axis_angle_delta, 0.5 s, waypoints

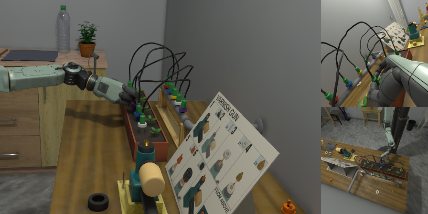R 285 584 126, 18 90 -39, 98 -19 1, 3, tips 24 40 128, 26 70 130, 8 54 76, -13 52 67. Base. Camera 1332 -272 564, -69 64 -33, 66 74 7

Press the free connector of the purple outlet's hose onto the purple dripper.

position: 0.0 -0.1 -1.3; rotation: -1.00 -0.02 0.00 5.0; gripper: 0.0; thumb: 0.2 1.5 -0.7; index: 0.1 -1.3 -0.7; middle: 0.0 0.0 0.0; ring: 0.0 0.0 0.0
base: 0.0 0.0 0.0
